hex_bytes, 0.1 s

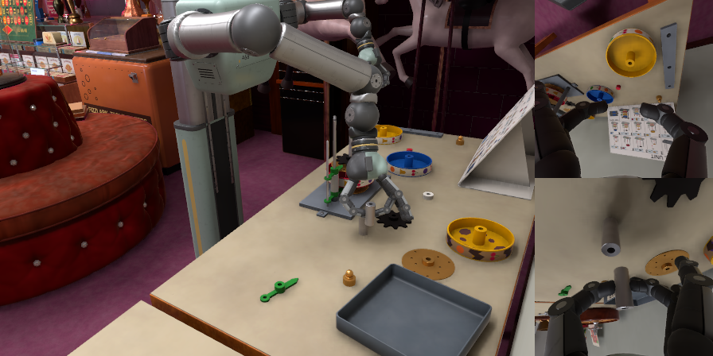R 203 512 839, 2 86 -50, 100 -6 -7, 15, tips 0 -19 129, 23 78 145, 0 14 131, -23 79 144. L 374 404 1553, 19 86 -47, 87 8 49, 41, tips 0 30 129, 23 -103 129, 0 -29 130, -23 -103 129. Base. Camera 1385, -3 43 90, 100 6 0

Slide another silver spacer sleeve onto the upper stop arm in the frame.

7C37F06E77E38027D6FFA80080D7F48008008008007EC7F3800800800800800800800800800AC5800800800800800800800800800800800800800800800
